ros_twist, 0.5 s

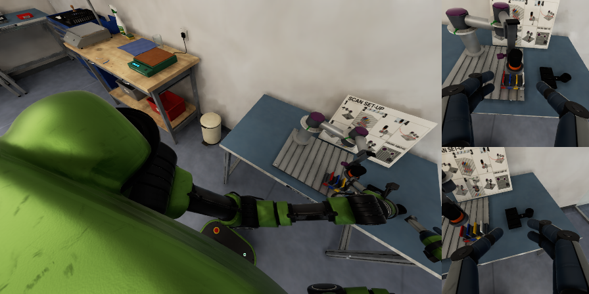R 553 -490 1052, 81 -13 -57, -16 -99 0, 39, tips 0 -29 145, 12 28 147, -12 28 147. L 581 -304 1055, 82 0 -57, -1 -100 0, 70, tips 0 44 145, 12 -43 146, -12 -42 147. Base. Camera 90 39 1628, 45 33 -83, 59 -80 0

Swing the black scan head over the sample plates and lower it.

right_twist: {linear: {x: 0.000, y: 0.000, z: 0.000}, angular: {x: 0.00, y: 0.00, z: 0.00}}
right_gripper: {position: 0.039}
right_thumb: {thumb_x: 0.000, thumb_y: 0.000, thumb_z: 0.000}
right_index: {index_x: 0.000, index_y: 0.000, index_z: 0.000}
right_middle: {middle_x: 0.000, middle_y: 0.000, middle_z: 0.000}
left_twist: {linear: {x: -0.001, y: 0.004, z: 0.000}, angular: {x: 0.00, y: 0.00, z: 0.00}}
left_gripper: {position: 0.070}
left_thumb: {thumb_x: 0.000, thumb_y: 0.000, thumb_z: 0.000}
left_index: {index_x: 0.000, index_y: 0.000, index_z: 0.000}
left_middle: {middle_x: 0.000, middle_y: 0.000, middle_z: 0.000}
cmd_vel: {linear: {x: 0.000, y: 0.000}, angular: {z: 0.000}}
